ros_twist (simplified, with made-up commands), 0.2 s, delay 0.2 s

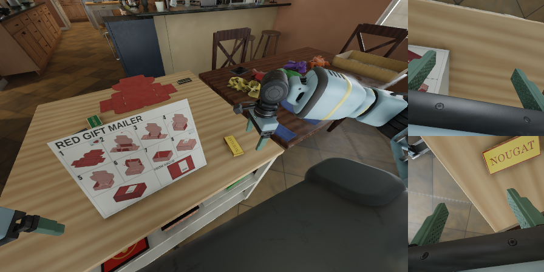R 430 -349 156, -1 0 -100, 97 -25 -1, 86. L 369 309 181, 0 -1 -100, -4 100 -1, 110. Base. Head -24 48. Camera 192 -32 551, 61 -27 -74, -41 -91 0

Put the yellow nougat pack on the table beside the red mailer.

right_twist: {linear: {x: 0.043, y: -0.008, z: -0.019}, angular: {x: 0.00, y: 0.01, z: 0.74}}
right_gripper: {position: 0.086}
left_twist: {linear: {x: 0.000, y: 0.000, z: 0.000}, angular: {x: 0.00, y: 0.00, z: 0.00}}
left_gripper: {position: 0.110}
cmd_vel: {linear: {x: 0.000, y: 0.000}, angular: {z: 0.00}}
head: {pan: 0.00, tilt: 0.00}
